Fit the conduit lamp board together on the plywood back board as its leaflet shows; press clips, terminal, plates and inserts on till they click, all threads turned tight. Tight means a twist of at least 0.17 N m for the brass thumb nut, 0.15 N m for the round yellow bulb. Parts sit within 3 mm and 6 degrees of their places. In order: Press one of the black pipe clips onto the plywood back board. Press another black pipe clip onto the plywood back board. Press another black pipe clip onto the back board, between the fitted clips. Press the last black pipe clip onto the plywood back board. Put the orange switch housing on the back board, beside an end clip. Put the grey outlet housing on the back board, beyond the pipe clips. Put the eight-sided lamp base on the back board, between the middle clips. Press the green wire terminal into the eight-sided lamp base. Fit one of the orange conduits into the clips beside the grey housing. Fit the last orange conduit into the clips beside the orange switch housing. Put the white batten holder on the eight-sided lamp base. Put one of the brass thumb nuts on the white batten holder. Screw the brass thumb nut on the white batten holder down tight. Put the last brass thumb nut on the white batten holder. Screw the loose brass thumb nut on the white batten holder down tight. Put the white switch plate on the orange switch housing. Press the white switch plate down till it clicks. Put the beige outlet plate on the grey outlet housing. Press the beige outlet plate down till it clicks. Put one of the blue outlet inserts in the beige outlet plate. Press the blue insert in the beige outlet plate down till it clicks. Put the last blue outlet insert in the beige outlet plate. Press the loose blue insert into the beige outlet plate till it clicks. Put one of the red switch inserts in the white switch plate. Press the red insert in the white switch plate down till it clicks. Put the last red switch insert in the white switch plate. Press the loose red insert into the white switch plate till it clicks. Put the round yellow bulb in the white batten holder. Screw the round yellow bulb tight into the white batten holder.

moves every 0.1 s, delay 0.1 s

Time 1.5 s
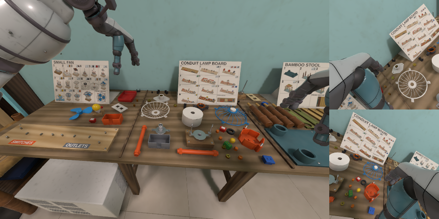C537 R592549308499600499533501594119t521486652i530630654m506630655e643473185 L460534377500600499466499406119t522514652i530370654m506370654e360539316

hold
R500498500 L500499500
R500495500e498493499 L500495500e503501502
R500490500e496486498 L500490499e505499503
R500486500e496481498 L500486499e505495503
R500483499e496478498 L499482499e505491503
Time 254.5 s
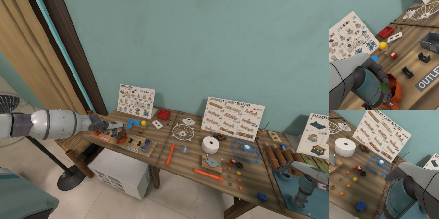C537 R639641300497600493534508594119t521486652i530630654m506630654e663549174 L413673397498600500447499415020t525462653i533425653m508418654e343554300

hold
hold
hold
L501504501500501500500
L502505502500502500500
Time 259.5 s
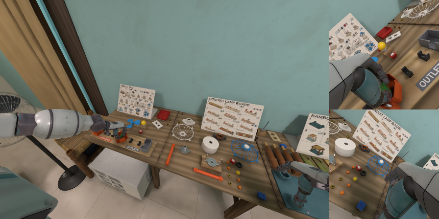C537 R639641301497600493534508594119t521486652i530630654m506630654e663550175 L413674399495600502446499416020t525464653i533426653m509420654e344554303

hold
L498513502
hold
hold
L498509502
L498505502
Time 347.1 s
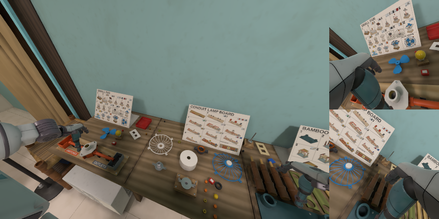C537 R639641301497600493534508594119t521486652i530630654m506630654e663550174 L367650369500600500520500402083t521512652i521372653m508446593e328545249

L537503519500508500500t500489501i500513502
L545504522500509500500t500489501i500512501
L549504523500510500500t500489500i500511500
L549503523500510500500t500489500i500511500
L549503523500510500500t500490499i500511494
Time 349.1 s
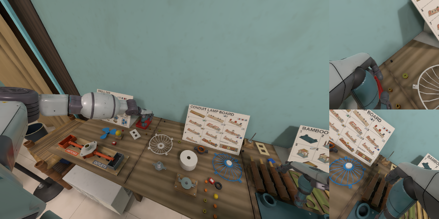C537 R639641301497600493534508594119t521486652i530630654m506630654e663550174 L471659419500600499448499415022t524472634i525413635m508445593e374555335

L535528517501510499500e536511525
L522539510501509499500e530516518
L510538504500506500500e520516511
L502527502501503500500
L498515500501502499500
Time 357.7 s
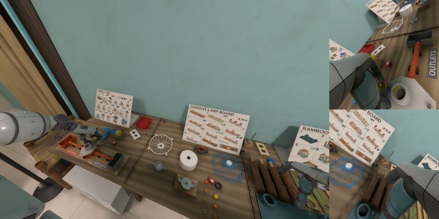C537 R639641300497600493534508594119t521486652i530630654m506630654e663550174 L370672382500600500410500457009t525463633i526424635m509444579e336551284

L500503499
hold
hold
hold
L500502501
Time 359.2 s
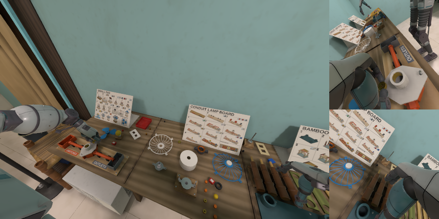C537 R639641300497600493534508594119t521486652i530630654m506630654e663550174 L370673381500600501403500525009t524464634i527425635m509444579e344553300

L501501498498535501500
L501501498498536501500
L501501499499534501500e516501522
L500501499499521501500
hold
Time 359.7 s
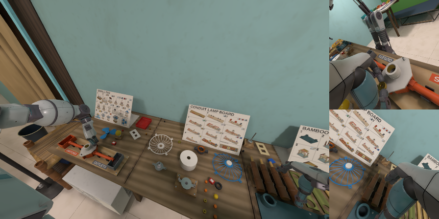C537 R639641300497600493534508594119t521486652i530630654m506630654e663550174 L371673380501600501436500577009t524464634i527425634m509444579e352556312

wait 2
Lt501495498i501503499
Lt500499500i500501500
Lt500501500i500499500
hold
Lt500501500
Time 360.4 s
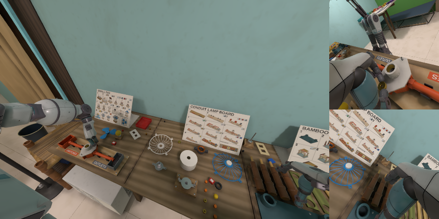C537 R639641300497600493534508594119t521486652i530630654m506630654e663550174 L370673380500600500438500578011t524465634i527423635m509444579e353556314

Lt500501500i500499500
Lt500504500i499497500
Lt500507501i498491500m500501504
Lt501507500i499491500m500501508
Lt500502499m500502509
L500499500t501498499m500500508
L500494500m500500506
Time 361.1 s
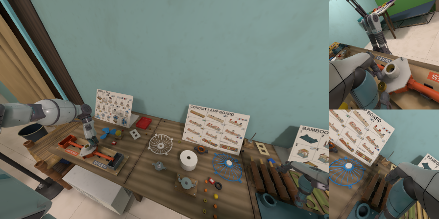C537 R639641300497600493534508594119t521486652i530630654m506630654e663550174 L371673380500600500438500578022t524472633i525414635m509446588e353556314

L500486500
L498478500
L497473500
L497474500m500500501
L497479501
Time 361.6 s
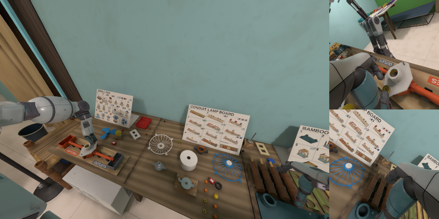C537 R639641300497600493534508594119t521486652i530630654m506630654e663550174 L370664380500600500438500578020t525470633i525413635m509446592e350553310

L498489501
L500496501
hold
hold
Li500500501
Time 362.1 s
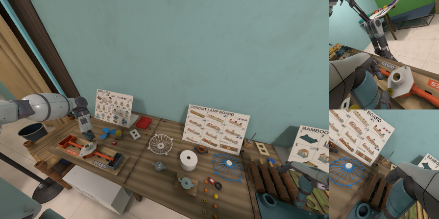C537 R639641300497600493534508594119t521486652i530630654m506630654e663550174 L369658380500600500438500578020t525470633i525413635m509446593e348552308

Lt500503505i500495507m500500505
Lt500514515i501482517m499498524
Lt501528520i503468518m498472550
Lt501536513i504469510m500433553
Lt498529504i507478502m501436534
Lt496516498i506491499m502455510
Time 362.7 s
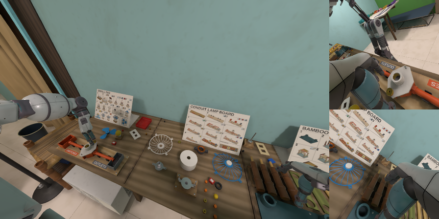C537 R639641300497600493534508594119t521486652i530630654m506630654e663550174 L369659380500600500438500578093t525503654i528377655m507402652e348552308

Li504495499m501480500
hold
hold
L500500501500494500500t500493502i500504501m501501500
L500499501500489500500t500490502i500508501m501505500
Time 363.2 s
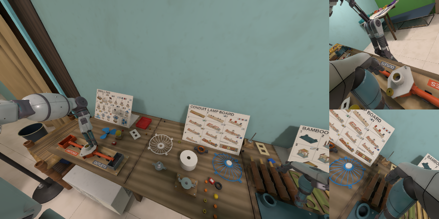C537 R639641300497600493534508594119t521486652i530630654m506630654e663550174 L369659380500600500438500578119t522514652i533370653m509371655e348552308

L499499500500487500500t500487501i500511501m500508500
L499499500500486500500t500488500i500510500m500510500
L499500500500486500500t500490500i500510500m500511500
L500500500501487500500t500490500i500510500m500511500
L500500500501487500500t500490500i500510500m500511500
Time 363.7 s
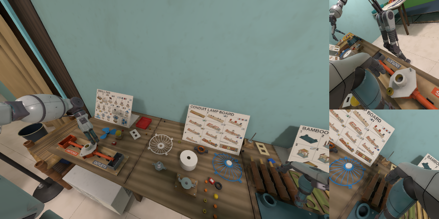C537 R639641300497600493534508594119t521486652i530630654m506630654e663550174 L369658381500600499419500559089t522495653i533387655m509384655e345552303

L500500499500486499500t500489500i500511500m500511500
L500500499500486499500t500489500i500511500m500511500
L499500500500487500500t500490500i500511500m500511500
L500500500501487499500t500492500i500511500m500511500
L500500500501487499500t500492500i500511500m500511500
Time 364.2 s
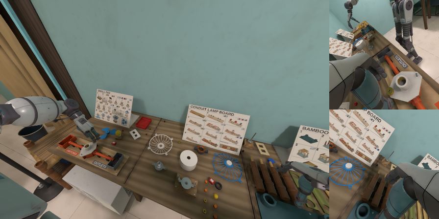C537 R639641300497600493534508594119t521486652i530630654m506630654e663550174 L369658380499600499408500539059t522481653i533402655m509400655e343552299

L500499500500486500500t500491500i500511500m500511500
L500499500500486500500t500491500i500511500m500511500
L500500500501487499500t500490500i500511500m500511500
L500501499501487499500t500490500i500506500m500506500
L500500499500487500500t500496500i500504500m500506500
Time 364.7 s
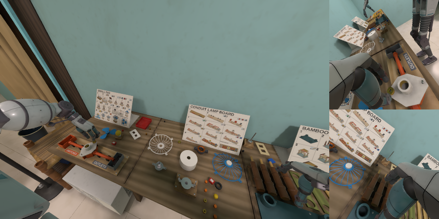C537 R639641300497600493534508594119t521486652i530630654m506630654e663550174 L369658381500600500401500512025t522466654i533422655m509419655e339551291

L499500500500487500500t500496500
L500500500501486499500t500497499i500503499m500503499
L500500500501486499500t500490497i500505498m500505498
L500499499501487500500t500499500i500499500m500501500
Re500500500 L500499500501487500500i500498501m500499501e494501484
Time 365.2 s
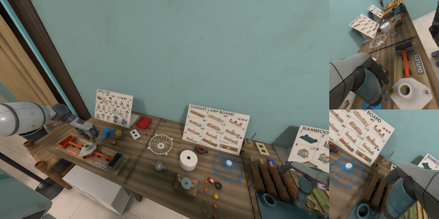C537 R639641300497600493534508594119t521486652i530630654m506630654e663550174 L369658380500600499401500488013t522459653i533426654m509424654e336550285

L500500500500487500500m500498501
L500500500500486499500
L500500499501486500500
L499499499501486500500
L501499500501487499500
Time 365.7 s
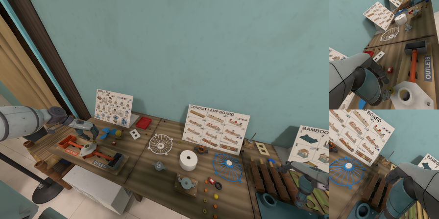C537 R639641300497600493534508594119t521486652i530630654m506630654e663550174 L369658380500600499407499463015t522460653i533424655m509424655e334550277

L500500500501487500500
L500500500500487500500
L500500500500488500500
L500499500501492500500
hold
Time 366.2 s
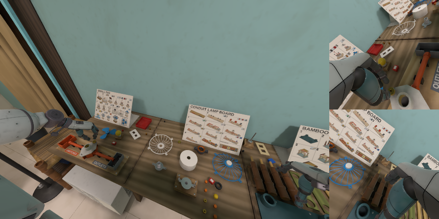C537 R639641300497600493534508594119t521486652i530630654m506630654e663550174 L369658380500600500420500440016t522460653i533424655m509424655e332548271

hold
hold
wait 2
L500501499
hold
hold
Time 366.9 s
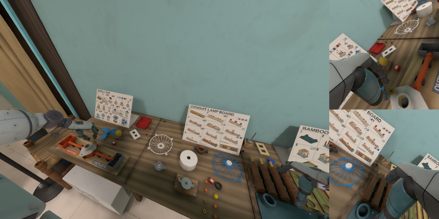C537 R639641300497600493534508594119t521486652i530630654m506630654e663550174 L369658380500600500421500439016t522460653i533424655m509424655e332548271

hold
L500503500t500496500i500504500m500504500
L500506500t500494500i500506500m500505500
L500507500i500506500m500505500
L500506500t500495500i500506500m500505500
